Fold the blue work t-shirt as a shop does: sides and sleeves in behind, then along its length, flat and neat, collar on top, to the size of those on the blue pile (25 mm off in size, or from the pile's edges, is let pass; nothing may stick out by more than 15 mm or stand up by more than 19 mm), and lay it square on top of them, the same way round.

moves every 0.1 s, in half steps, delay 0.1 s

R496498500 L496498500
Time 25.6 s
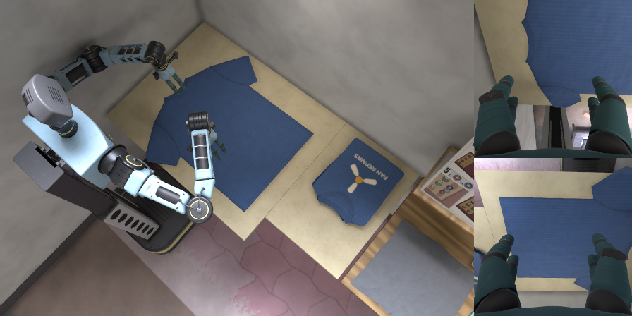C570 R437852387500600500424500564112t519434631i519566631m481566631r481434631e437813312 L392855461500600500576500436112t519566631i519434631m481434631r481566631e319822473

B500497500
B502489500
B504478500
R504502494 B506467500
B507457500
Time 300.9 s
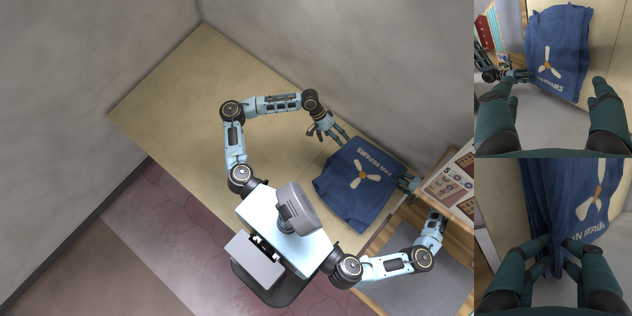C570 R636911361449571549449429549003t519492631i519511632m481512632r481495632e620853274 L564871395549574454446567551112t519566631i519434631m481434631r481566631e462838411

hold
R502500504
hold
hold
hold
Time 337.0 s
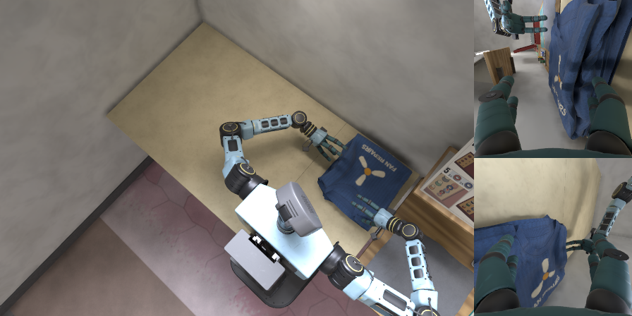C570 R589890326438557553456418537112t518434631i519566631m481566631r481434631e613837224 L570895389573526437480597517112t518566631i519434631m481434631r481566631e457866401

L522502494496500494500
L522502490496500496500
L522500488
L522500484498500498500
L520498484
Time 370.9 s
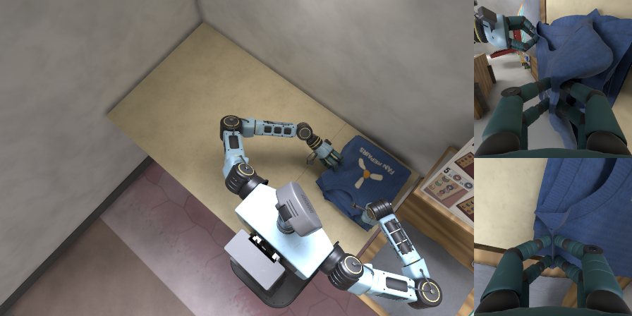C570 R597906321503600506541493591000t519492629i519507629m481508629r481492629e621848245 L571896374567547442465589530000t519510628i519494626m481492627r481508627e458859404

R486498490502500498500 L484500492
R486498488 L482502492
R486498488 L482502492
R484498488502500498500 L482504492
R486498490 L484504490
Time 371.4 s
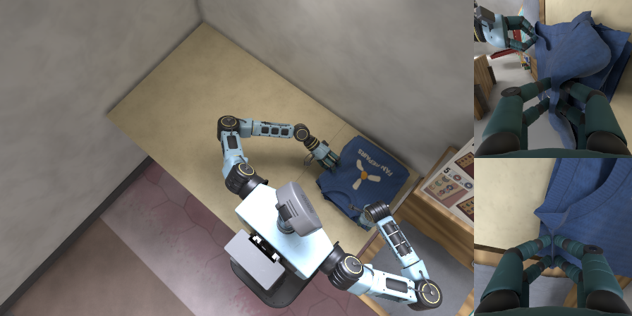C570 R595906319503600507541492591000t519492629i519507629m481508629r481492629e620848244 L568897372567546443465589530000t519510628i519494626m481492627r481508627e455858404

R486498490504500500500 L484504492
R488500492504500500500 L486504492
R488500492 L486504494502500502500
R490500492502500498500 L488506494
R490502492502500498500 L490508494
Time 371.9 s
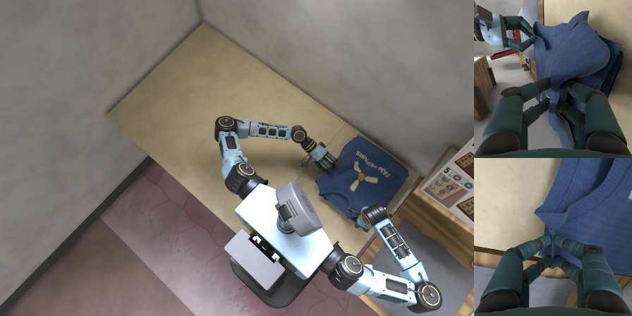C570 R593906318504599509541490591000t519492629i519507629m481508629r481492629e620848242 L565898371567547443465588530000t519510628i519494626m481492627r481508627e452858403

R492502494 L490510494
R492504494502500498500 L490512494
R492506496 L490514496502500502500
R494508496504500500500 L492514496
R494510496504500500500 L494516496502500502500
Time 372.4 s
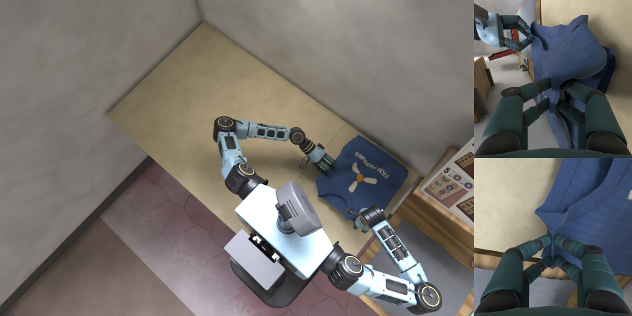C570 R591906317505599510541488590000t519492629i519507629m481508629r481492629e620848242 L563900370567548443464588531000t519510628i519494626m481492627r481508627e451858403

R494510496 L494516496502500504500
R494510496502500498500 L494516496
R496506496502500498500 L496512496502500502500
hold
hold
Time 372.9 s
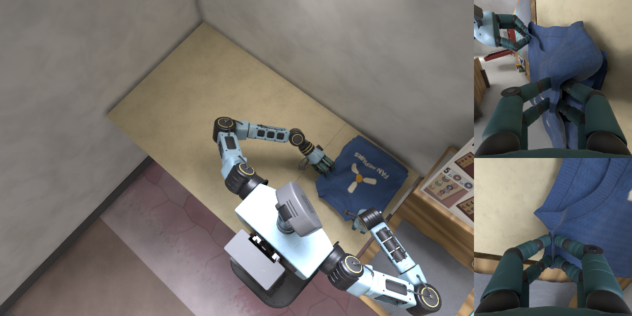C570 R590908317506599512541486590000t519492629i519507629m481508629r481492629e619848241 L562903370566550444462587532000t519510628i519494626m481492627r481508627e451858403

hold
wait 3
R498502500498500500500 L498500498
R498502500496500502500 L500502498500500498500
L500504496498500498500
R500502498496500502500 L502506494
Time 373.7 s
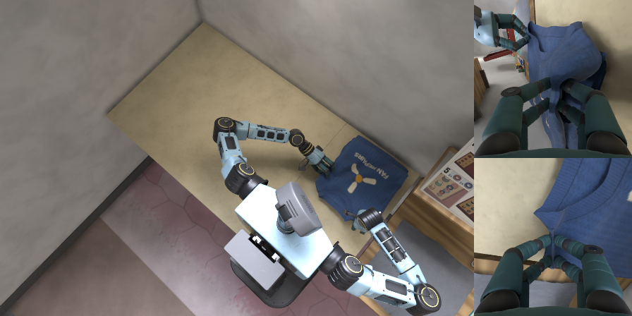C570 R590909317506599512541487590000t519492629i519507629m481508629r481492629e619849241 L562904370566550444462587532000t519510628i519494626m481492627r481508627e451858403

R498502498496500502500 L502506494498500498500
R498502498496500502500 L502504494498500496500
R498500498496500502500 L500502494
R498500498496500502500t500526483i500464471m500462469r500538470 L500502494e502500500
R498500498496500502500t500525484i500465472m500463471r500537471 L500500494498500498500e504498502
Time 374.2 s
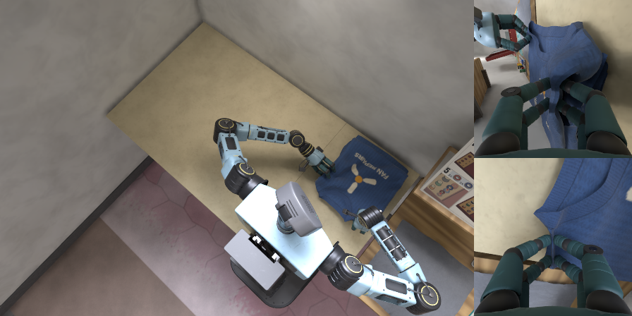C570 R590909316504600509541490591000t519492629i519507629m481508629r481492629e619849242 L563905369567548443464588531000t519510628i519494626m481492627r481508627e452860402

R498500498496500502500t500524485i500466474m500464472r500536473 L500500494498500498500
Rt500518490i500473483m500471481r500528482 L500496494
R498498498496500500500t500504498i500492496m500491495r500509495 L500494492498500498500m500534474
R498498498496500500500t500494501i500507502m500506501r500494501 L500492492t500482492i500524485m500526484r500474484
Rt500490502i500512503m500511502r500489502 L502492492498500498500t500498500i500503499m500505498r500495498
